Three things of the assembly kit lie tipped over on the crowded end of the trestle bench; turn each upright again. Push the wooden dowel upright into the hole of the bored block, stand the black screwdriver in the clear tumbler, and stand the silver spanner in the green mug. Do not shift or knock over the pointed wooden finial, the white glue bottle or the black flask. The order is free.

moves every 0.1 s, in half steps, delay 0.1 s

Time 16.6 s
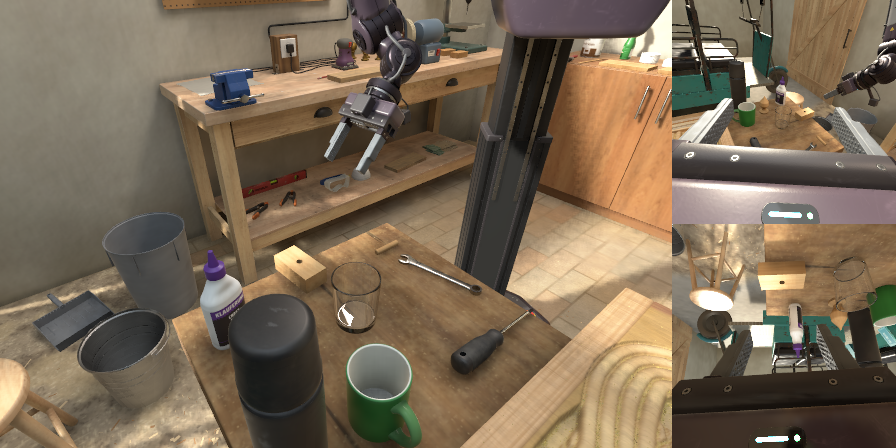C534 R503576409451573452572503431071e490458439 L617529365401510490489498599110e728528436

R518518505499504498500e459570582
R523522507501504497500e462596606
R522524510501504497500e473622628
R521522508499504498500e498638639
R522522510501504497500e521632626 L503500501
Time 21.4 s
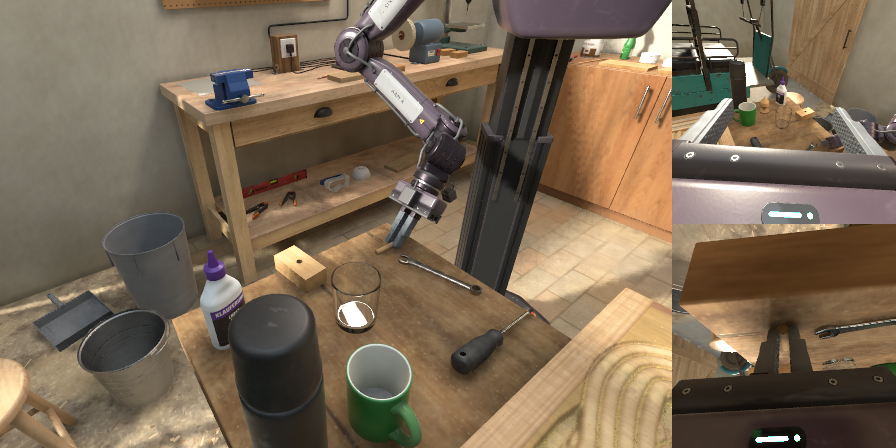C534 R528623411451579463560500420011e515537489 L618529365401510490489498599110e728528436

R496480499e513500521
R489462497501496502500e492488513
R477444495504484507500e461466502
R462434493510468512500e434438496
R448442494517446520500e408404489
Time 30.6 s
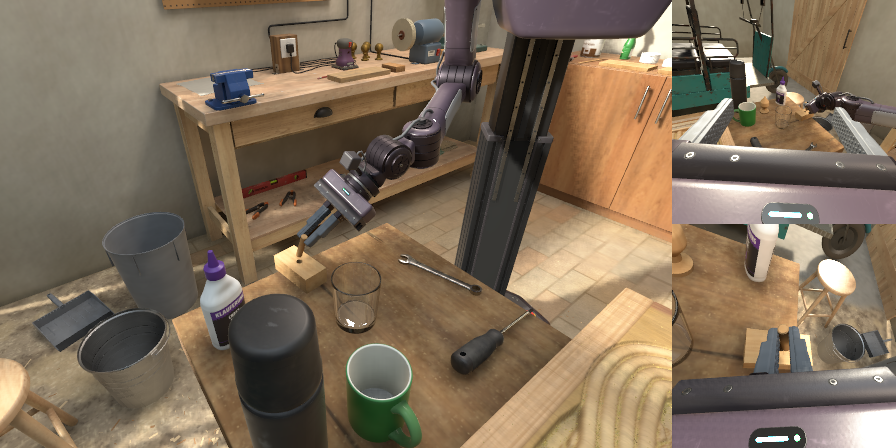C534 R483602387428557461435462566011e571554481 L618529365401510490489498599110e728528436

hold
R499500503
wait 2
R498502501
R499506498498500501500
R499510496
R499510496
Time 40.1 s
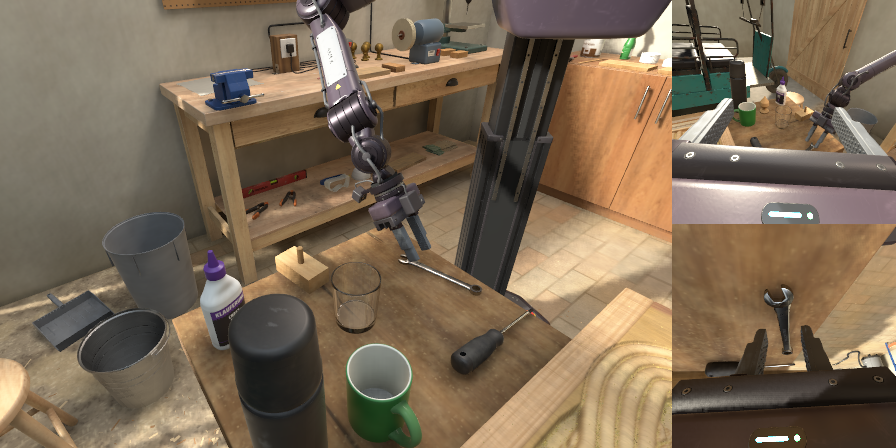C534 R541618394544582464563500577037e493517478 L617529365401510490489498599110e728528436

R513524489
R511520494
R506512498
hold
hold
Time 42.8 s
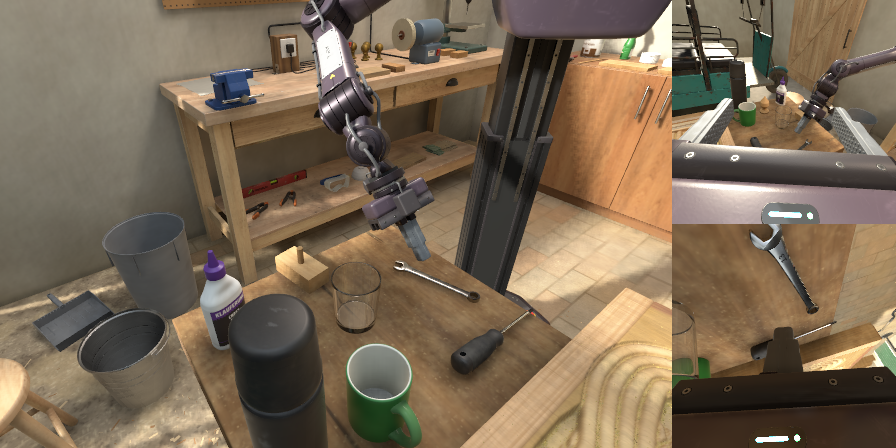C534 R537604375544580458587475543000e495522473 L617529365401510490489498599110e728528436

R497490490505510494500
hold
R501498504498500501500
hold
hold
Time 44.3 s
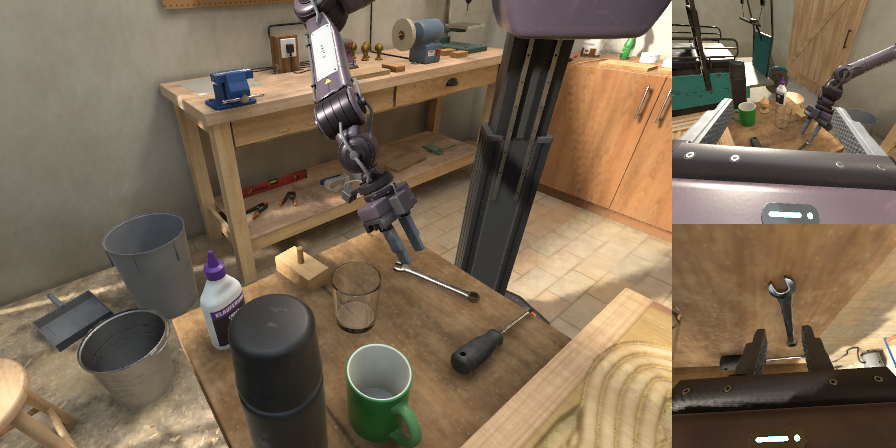C534 R536614389546582466562498579038e492516475 L617529365401510490489498599110e728528436

hold
R503500501
hold
hold
R504504499
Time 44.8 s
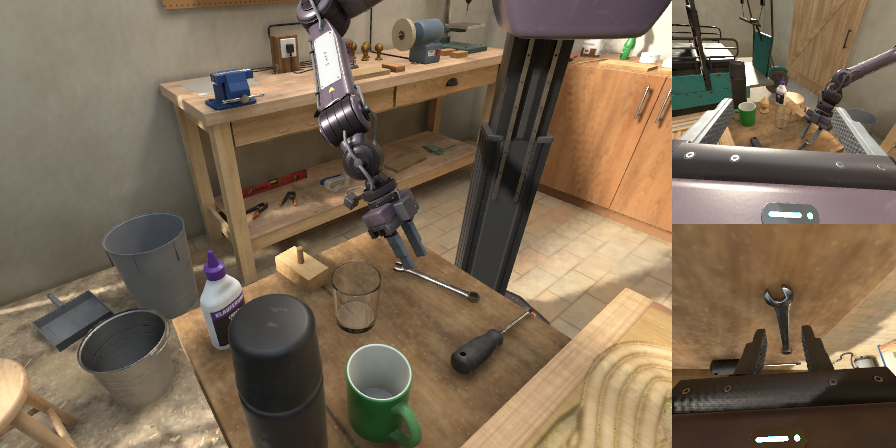C534 R537617389546582466559500581038e493518474 L617529365401510490489498599110e728528436

R509512495
R512522492499502498500
R512526492
R511520494
R506510498
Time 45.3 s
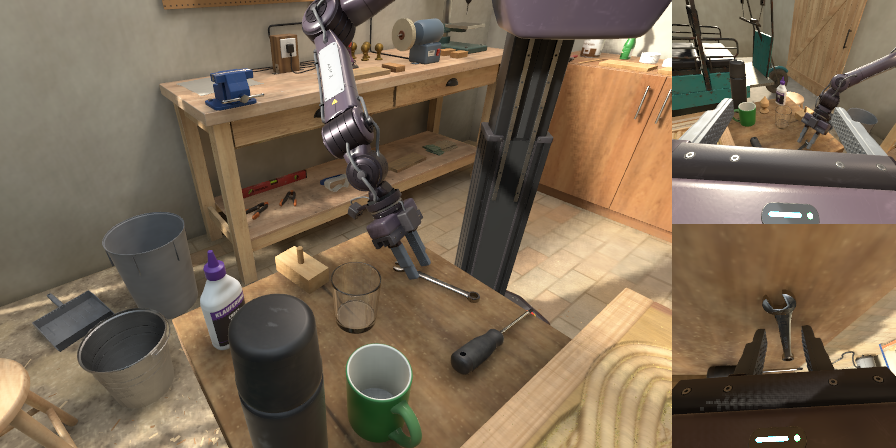C534 R540622387547582466560500580038e496524473 L617529365401510490489498599110e728528436

R503504501
hold
hold
R501498502500502500462
hold
hold
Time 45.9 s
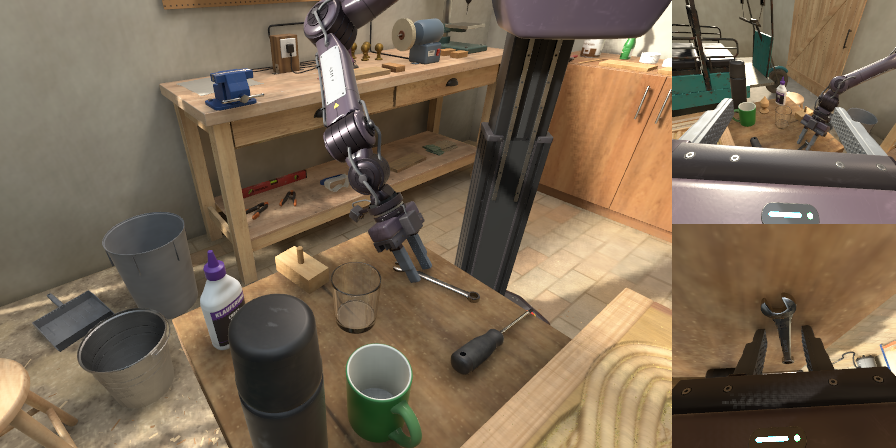C534 R540623387546582465561500580038e496524473 L617529365401510490489498599110e728528436

hold
hold
hold
hold
hold
R499484496502502499500
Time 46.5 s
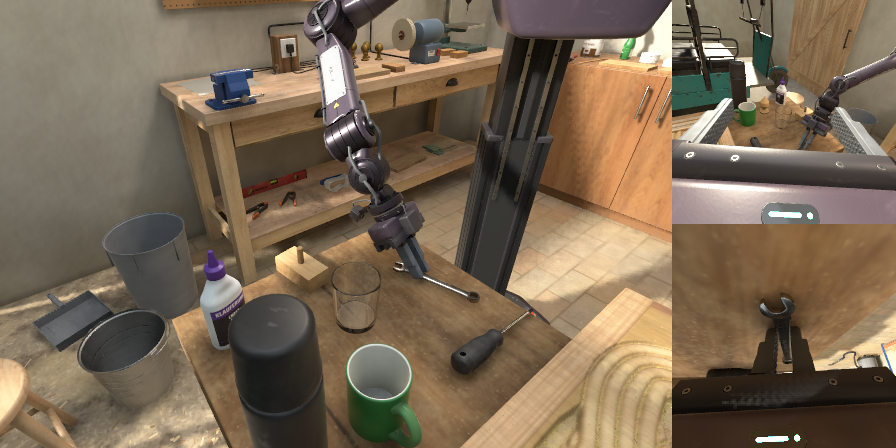C534 R540623387546582465561500580014e496524473 L617529365401510490489498599110e728528436

R496466489503508497500e496494501
R490444468510524491500
R483430447517542482500
R473424422523558474500
R469426409528568468500
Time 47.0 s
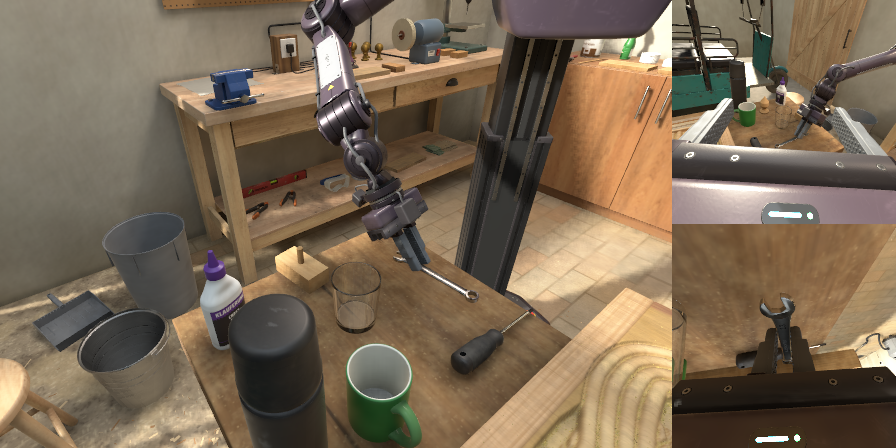C534 R536608375545580461580482557014e495523470 L617529365401510490489498599110e728528436

R466426406531572465500
R466428406530574463500
R469430407531576459500e523530440
R470432411530578457500e526528435
R471436415532580456500e525520433
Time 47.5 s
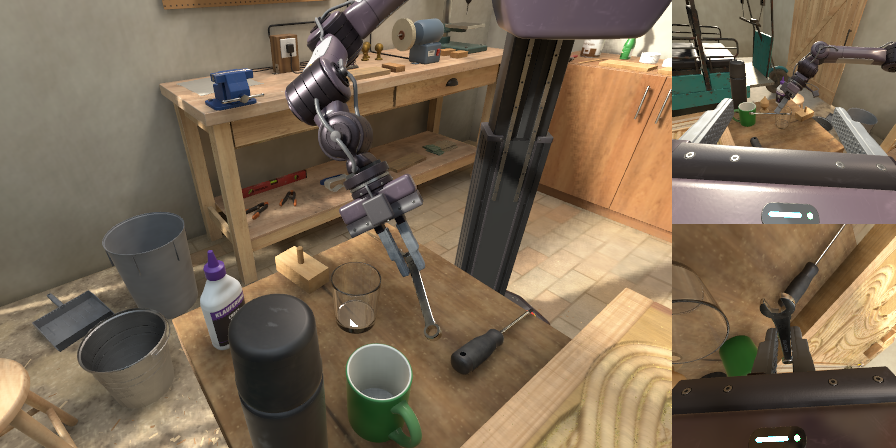C534 R526589349544576453581443484014e500530455 L617529365401510490489498599110e728528436

R471440421532580454500e523514434
R473446429529578453500
R476454436529578451500
R478460444528576449500
R480464452527576447500
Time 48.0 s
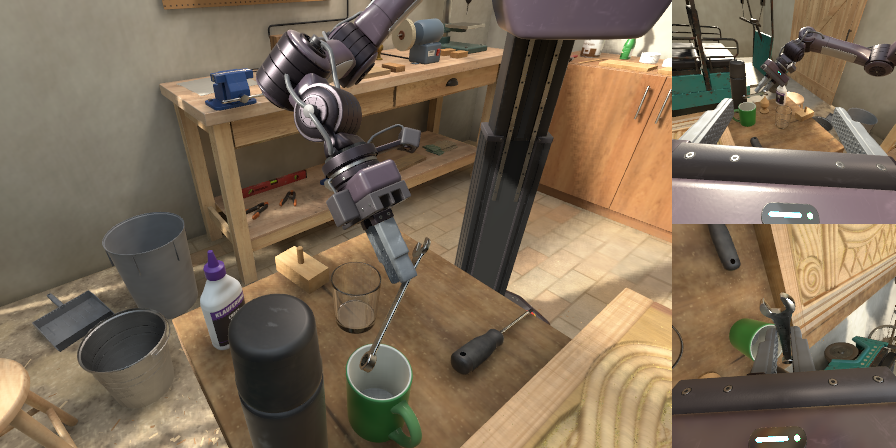C534 R520576331540573444523433430014e505533443 L617529365401510490489498599110e728528436

R483470459527576447500
R485476465525574446500
R487482471524574444500e535518476
R488486476524574442500
R491490480520570443500
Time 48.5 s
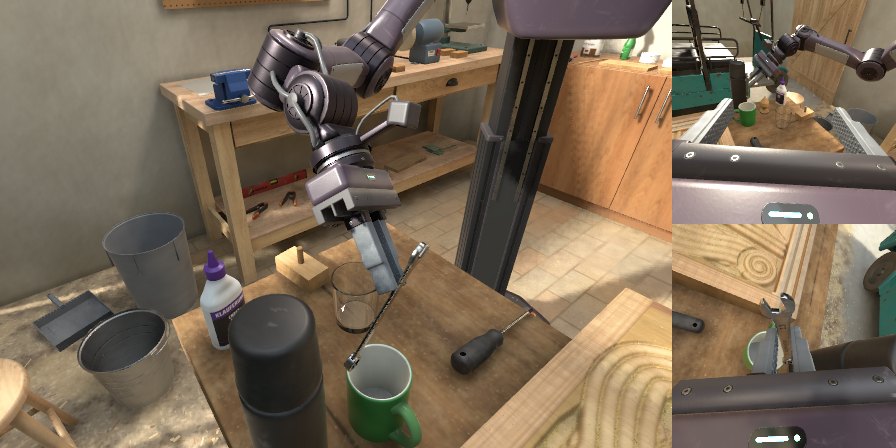C534 R515570319533568435434468433014e514537434 L617529365401510490489498599110e728528437

R491492484517562448500
R493492490513546460500
R496496495509530474500
R499496498504514486500
R501496502501504496500
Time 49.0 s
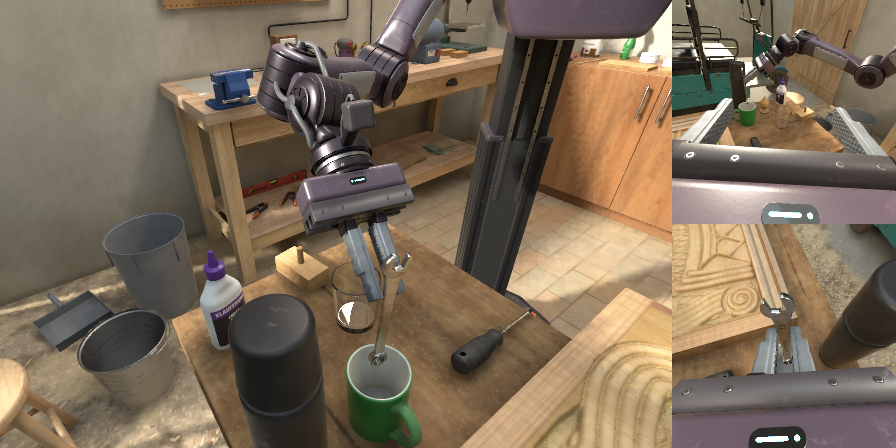C534 R513569316529565430408500462014e520540433 L617529365401510490489498599110e728528437

hold
hold
R502512499503500501500
R503532497505500503500
R505554494510500505500
R505572490513500508500
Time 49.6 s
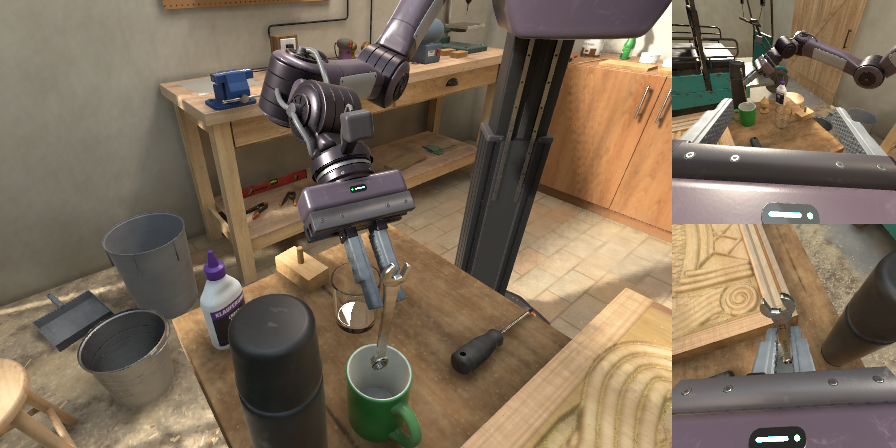C534 R513574315528568432408500462014e520540431 L617529365401510490489498599110e728528437

R507576487518500509500
R508570487519500509500
R507556489515502508500
R506542494510502505500
R503524501507500502500
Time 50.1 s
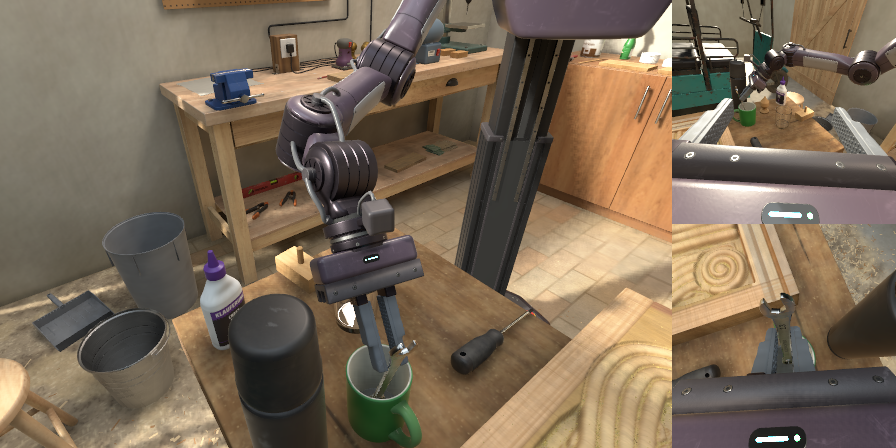C534 R515593311523579443407499462014e522537424 L617529365401510490489498599110e728528437

R501510502503500501522
R501502502500500500500
hold
hold
hold
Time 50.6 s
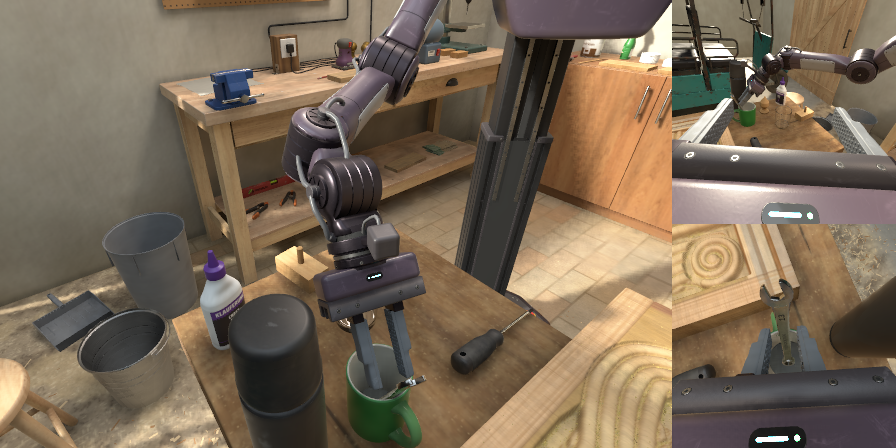C534 R515595311522580445407500462036e522536423 L617529365401510490489498599110e729528437

hold
hold
R501498504
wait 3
R495484512
R493468523
R492450540497496503500
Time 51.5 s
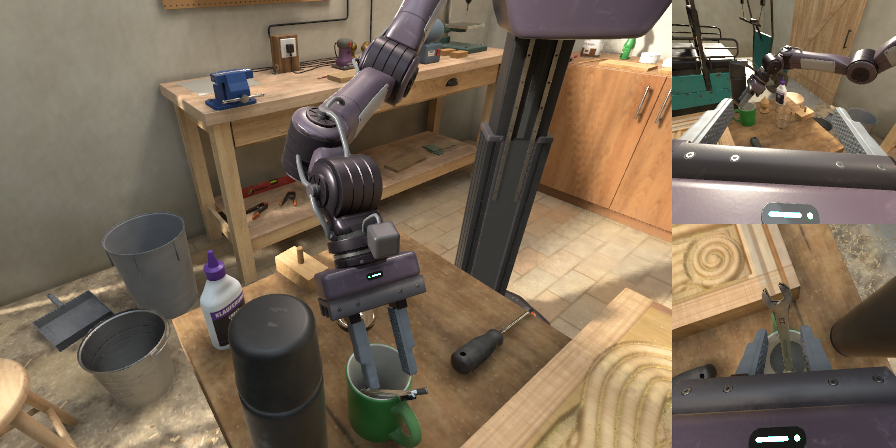C534 R514593312522580445407500462036e521537425 L617529365401510490489498599110e728528437

R495440556495492510497e489522545
R517460560491482526500
R543490558486470542500
R567518554484460555500
R581534552485454566491
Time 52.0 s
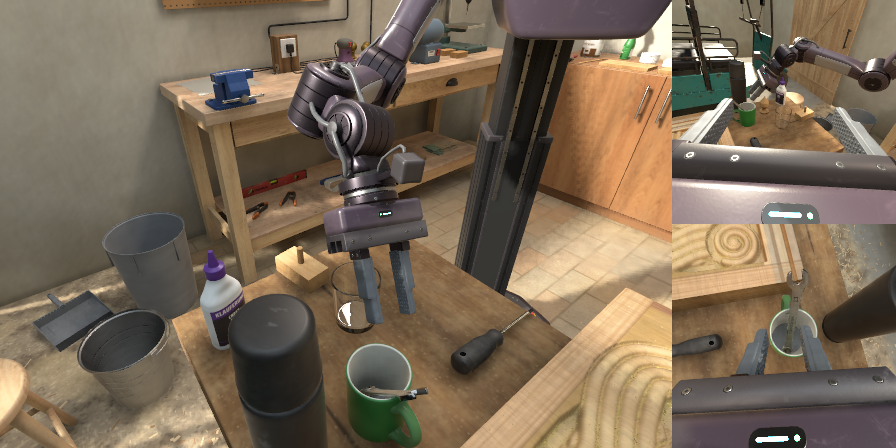C534 R518584325515580442415479451033e519543440 L617529365401510490489498599110e728528437

R589540549489452571500
R589540549493452571496
R583540551501454571500
R579540551507458569500e484486488
R571536547509464562500e499494471
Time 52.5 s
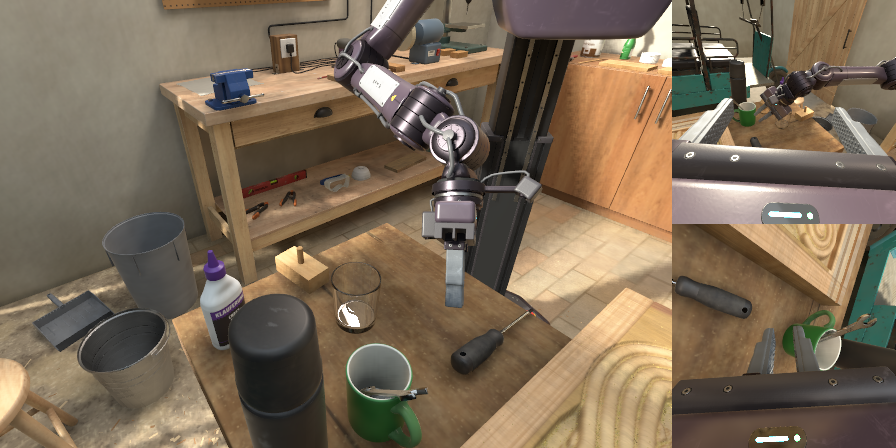C534 R543596340487577437481436426020e511541454 L618529365401510490489498599110e728528436

R566532542512468553500
R558528538516470551500
R562532543521468554500
R569538547526464557500
R558540538529468552500
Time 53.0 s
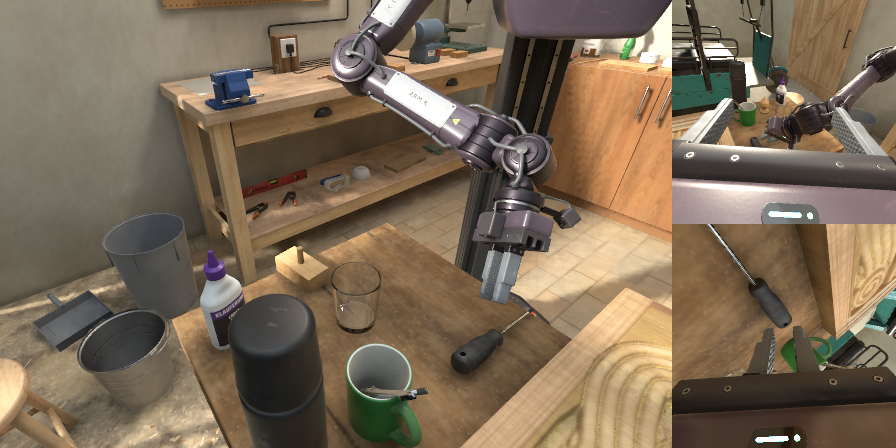C534 R561605351467574442536453419020e513536433 L617529365401510490489498599110e728528436

R541540525526474542500
R521536512516484524500
R503526501507494510500
R496514499
hold
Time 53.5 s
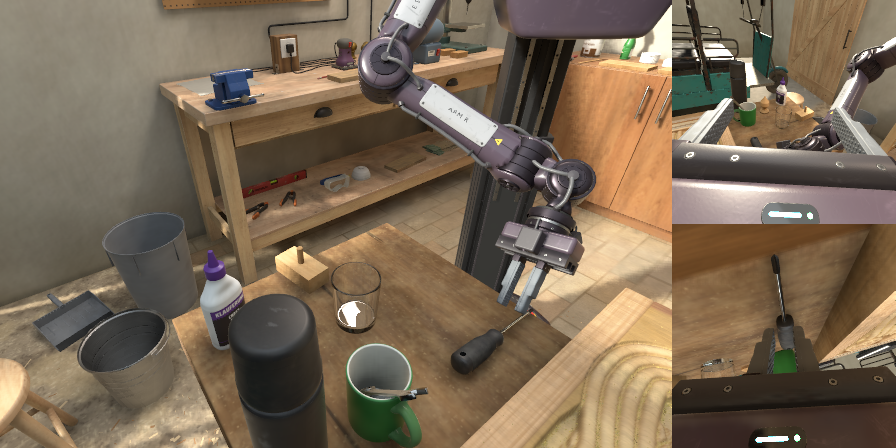C534 R568614354455572447559479422020e522537425 L618529365401510490489498599110e728528436

hold
hold
R497508497
R495516491
R494526489
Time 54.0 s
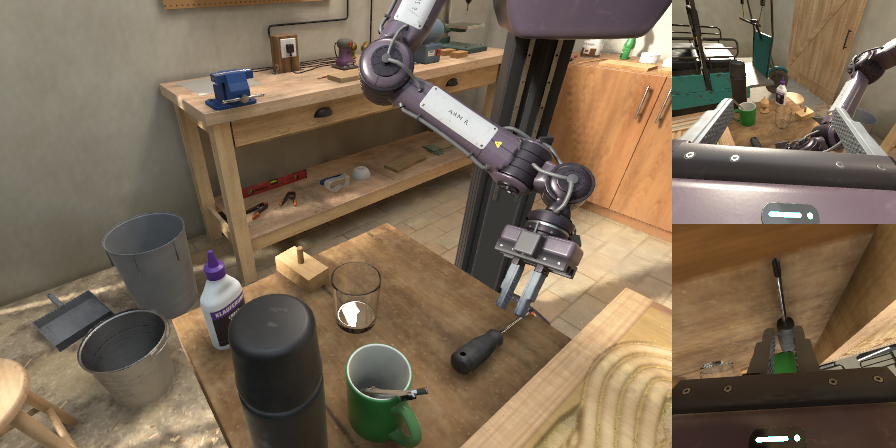C534 R567616354455572448559479422020e522538425 L618529365401510490489498599110e728528436

R492530488502498499500
R493524490
R494514494
hold
hold
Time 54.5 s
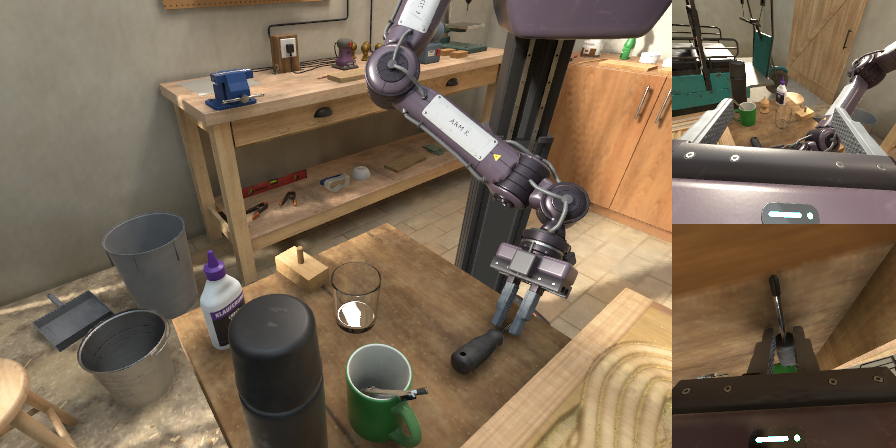C534 R566622351456573448559480422020e525540426 L618529365401510490489498599110e728528436

R501498502497500499480
hold
hold
hold
hold
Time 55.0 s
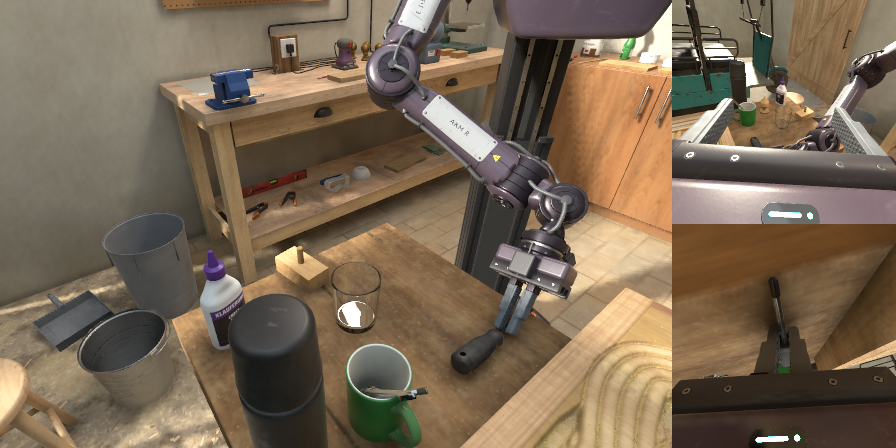C534 R566622351456573447559479422006e525540426 L618529365401510490489498599110e728528436

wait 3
R499500503
R497496503
R495484504
R490466509499496498500
R477444520494490494500
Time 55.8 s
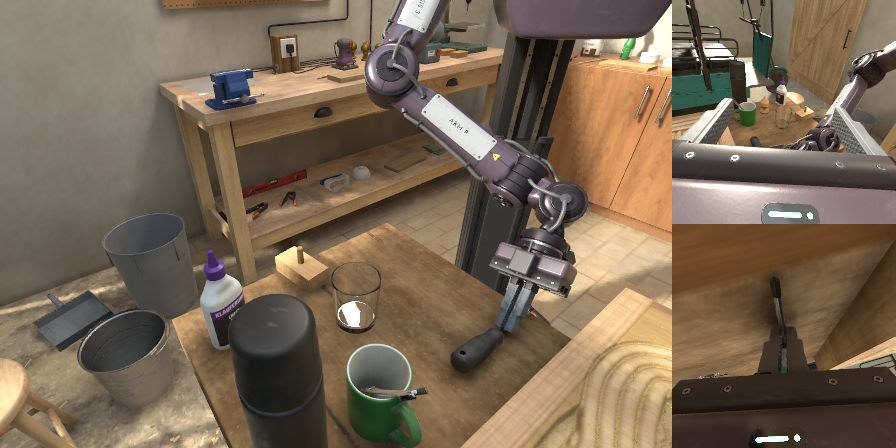C534 R566619351457573447559479422005e521538426 L618529365401510490489498599110e728528436

R462426533489486487500
R451416543484488476500
R447410544478494465500
R449408537478506450500
R452408528480518437500
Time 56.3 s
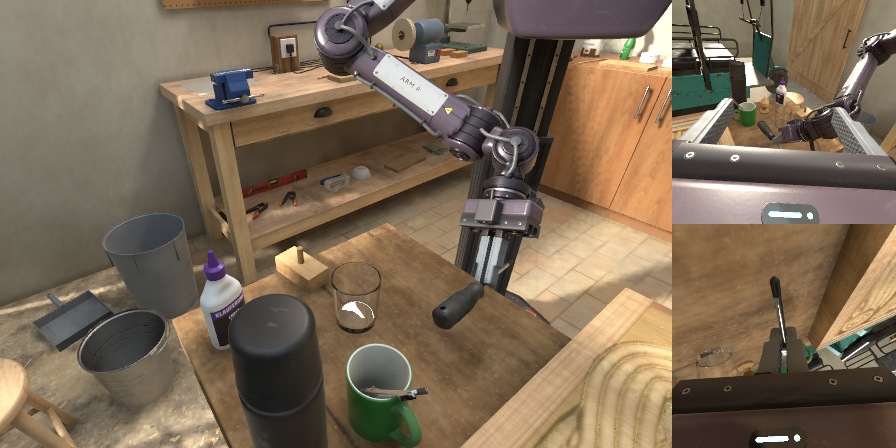C534 R555601360475572435560459431005e500524438 L617529365401510490489498599110e728528436

R455414518485528431500
R457420509490536428500
R454430500495544426500
R448438494501550424500
R438448488505554423500
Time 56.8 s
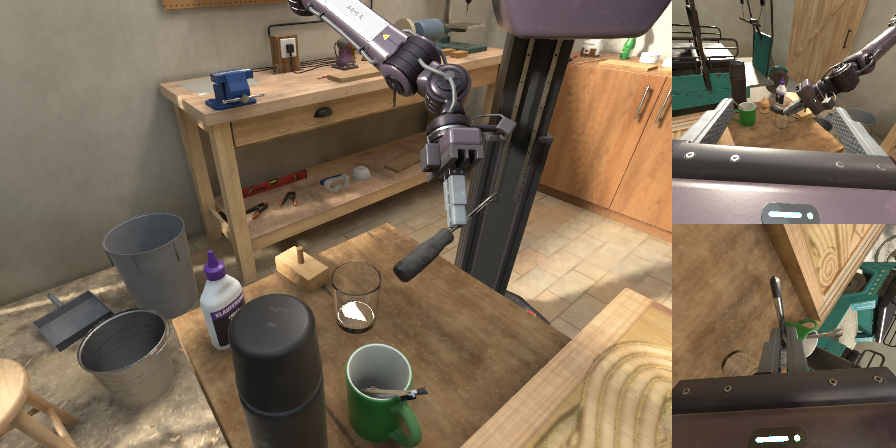C534 R541576363504570429493429430005e484496463 L617529365401510490489498599110e728528436

R429456487507556424500
R420468487508558426500
R416478487511562427500
R415488489512560431500
R415494491511556436500
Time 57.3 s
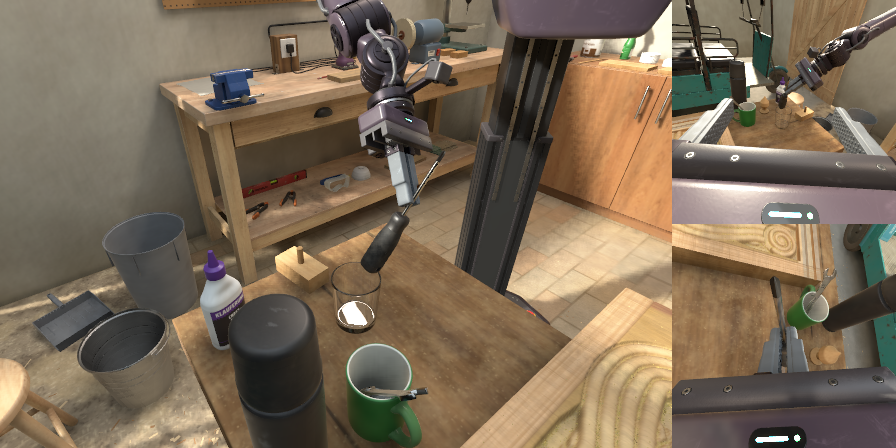C534 R520568359514570430419467452005e483481470 L617529365401510490489498599110e728528436

R436498495510544451500
R460500498507530468500
R482498502504516486500
R494498502
hold
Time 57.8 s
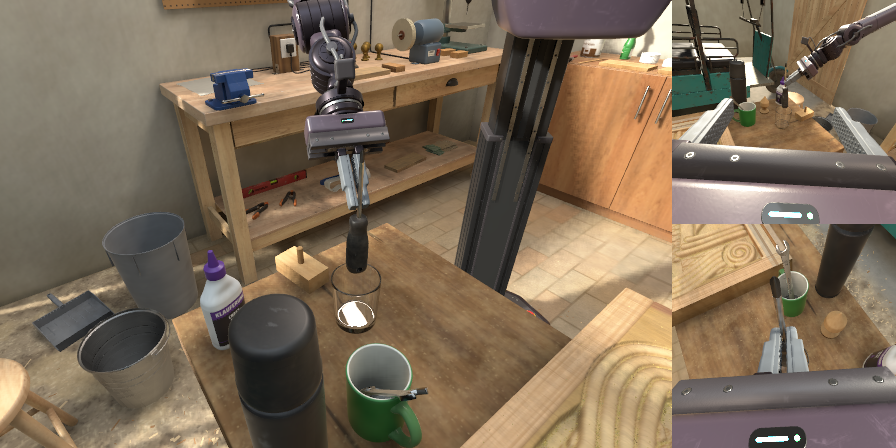C534 R507568358516569430403500478005e483479471 L617529365401510490489498599110e728528436

hold
R503498503
hold
R503504501
R502516499502500499500
R503536497506498500500
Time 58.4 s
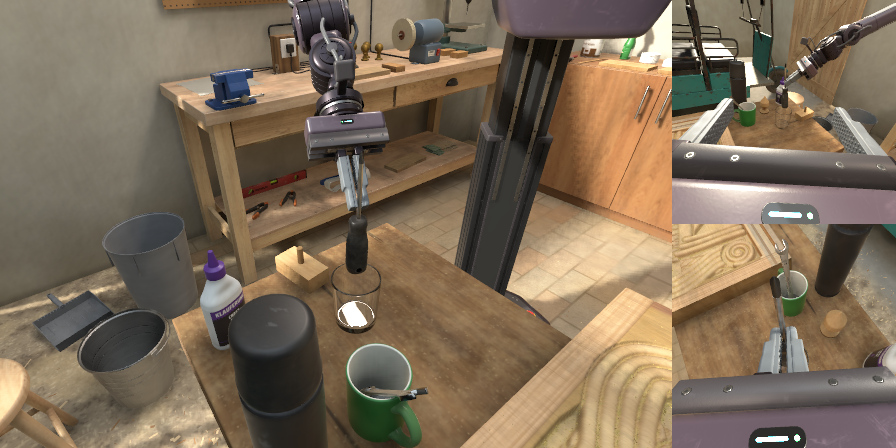C534 R508569358516570430403500477005e483480471 L617529365401510490489498599110e728528436

R506558494513498502500
R507570489518500503500
R507570487518500505500
R505562490518500505500e508556458
R505550494516500505500e507538462
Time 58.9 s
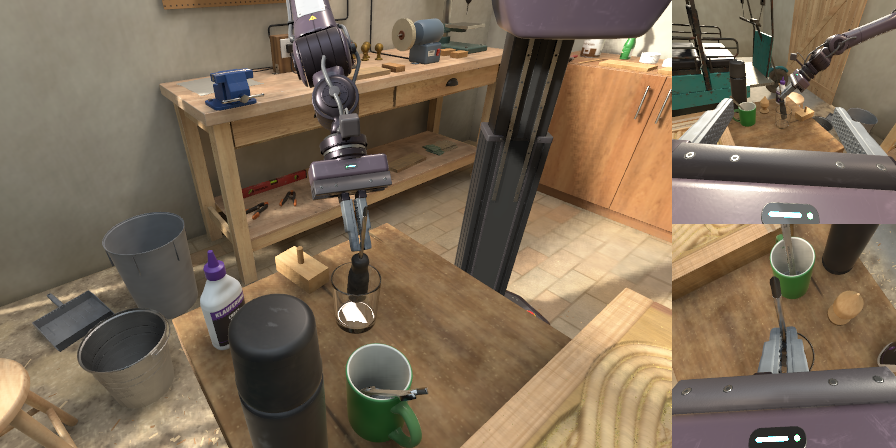C534 R509588355515580442403501477005e484496461 L617529365401510490489498599110e728528436

R503532497509500503500e507528475
R503518501e505518488
R501506502502500499531
hold
hold
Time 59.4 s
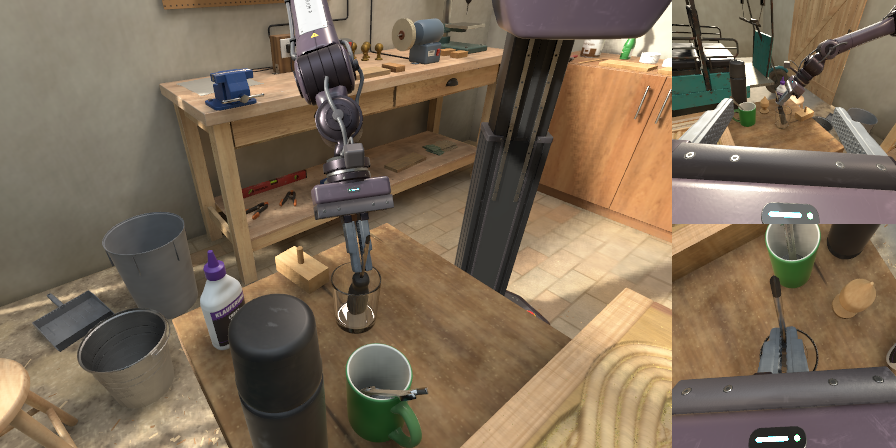C534 R509592354514583446403501476005e485500458 L617529365401510490489498599110e728528436

hold
hold
hold
hold
hold
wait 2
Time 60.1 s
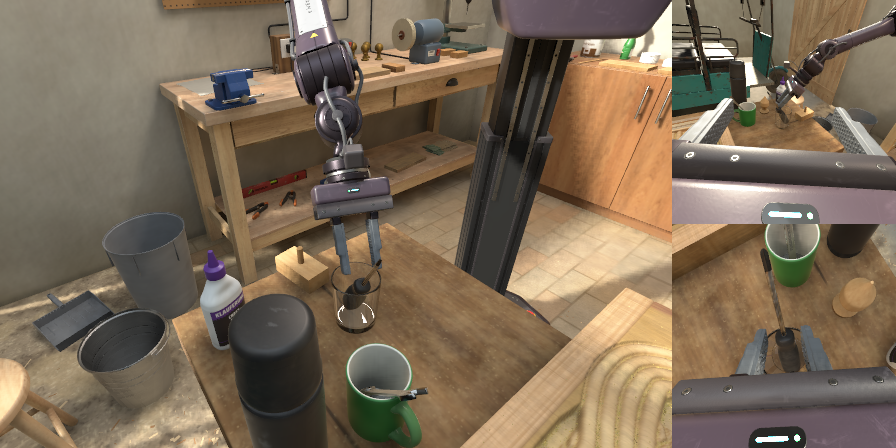C534 R509593354514583446403501477036e485500457 L617529365401510490489498599110e728528436

R500484513
R497464524
R495438544
R498418559
R508410567
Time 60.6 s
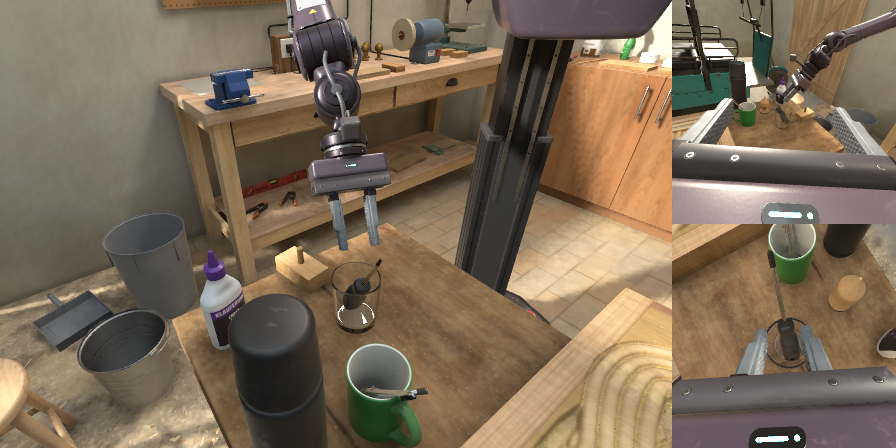C534 R508580362514583446403501477036e483488466 L617529365401510490489498599110e728528436

R519416567
R523438552
R518460532500500500500
R511480515
hold
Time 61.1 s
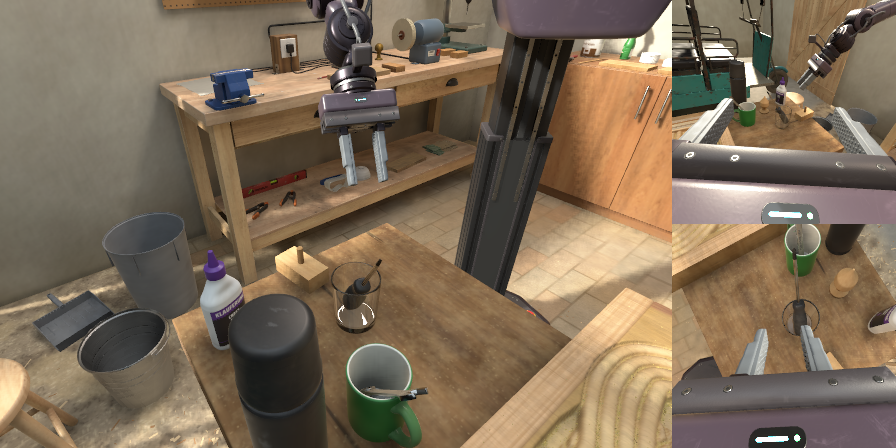C534 R512566374513583446403501477036e485472476 L618529365401510490489498599110e728528436

hold
hold
hold
hold
hold
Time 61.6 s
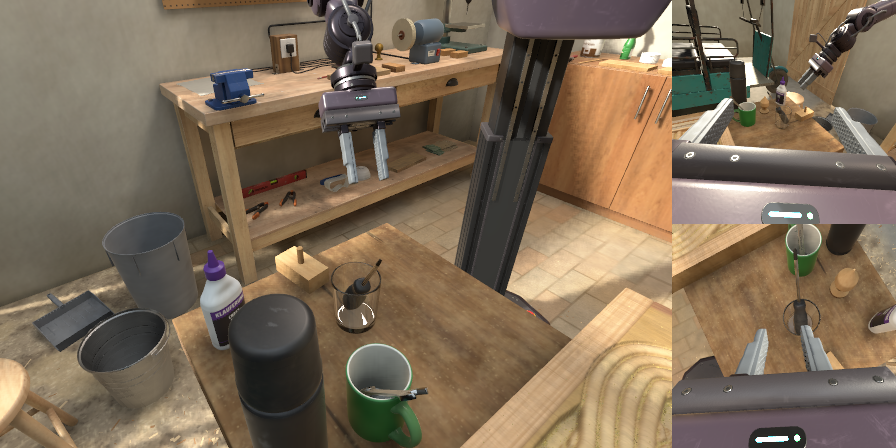C534 R512566374514583446403501477036e485472476 L617529365401510490489498599110e728528436

hold
hold
hold
hold
hold
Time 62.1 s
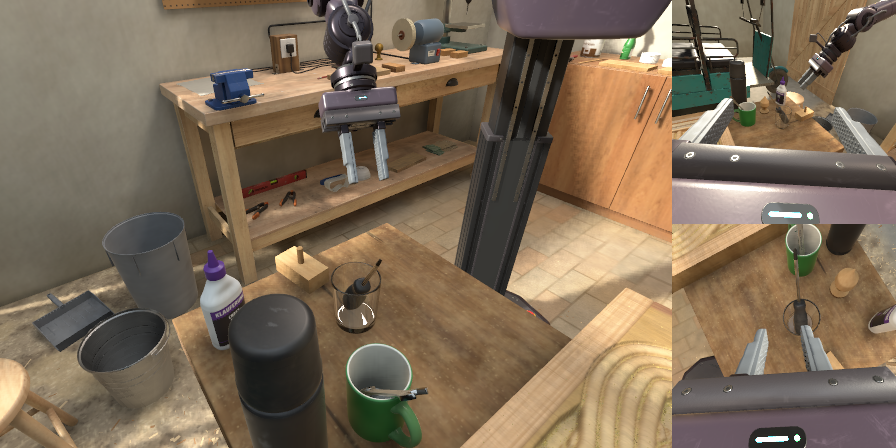C534 R512566374514583446403501477036e485472476 L617529365401510490489498599110e728528436

done
